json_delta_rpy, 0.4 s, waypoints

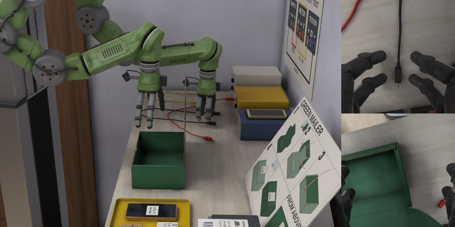R 381 -76 137, 0 0 -100, 0 100 0, 126, tips 18 -74 147, 18 74 147, -18 74 147, -18 -74 147. L 510 201 37, -3 0 -100, 1 100 0, 31, tips 18 23 146, 18 -24 146, -18 -24 146, -18 24 146. Base. Camera 788 -1403 719, -23 89 -38, 97 25 0

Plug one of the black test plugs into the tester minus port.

{"right": {"position": {"x": 0.3, "y": 0.0, "z": -0.1}}, "left": {"position": {"x": 6.1, "y": 0.4, "z": -23.2}, "rotation": {"roll": 0.0, "pitch": 0.3, "yaw": -0.1}, "grip": 0.15, "thumb": {"thumb_x": 0.0, "thumb_y": -6.6, "thumb_z": 0.0}, "index": {"index_x": 0.0, "index_y": 6.6, "index_z": 0.0}, "middle": {"middle_x": 0.0, "middle_y": 6.3, "middle_z": 0.0}, "ring": {"ring_x": 0.0, "ring_y": -8.0, "ring_z": 0.0}}}
